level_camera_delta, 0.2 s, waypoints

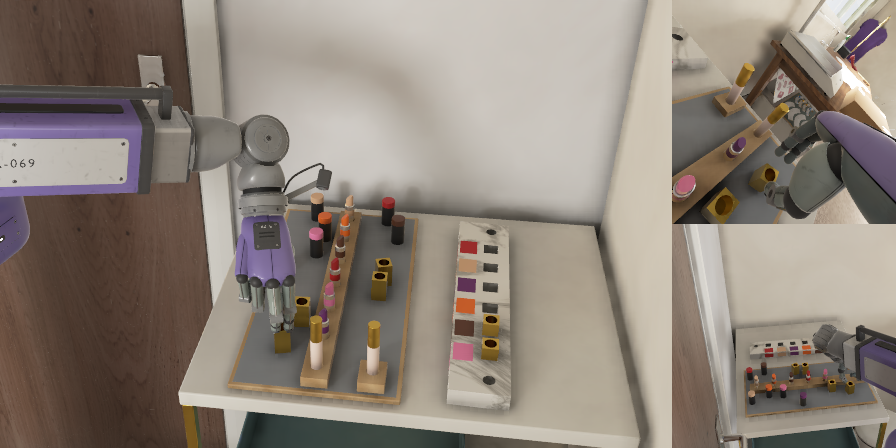R -73 727 883, 0 100 0, 12 0 -99, 32, tips 15 24 122, 24 71 123, 7 71 123, -9 32 78, -18 32 70. Base. Camera 1619, 0 55 83, 100 0 0

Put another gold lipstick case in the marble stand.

R500515500500500500491t500506500i500496500m500495500r500499499l500500501 B500500500
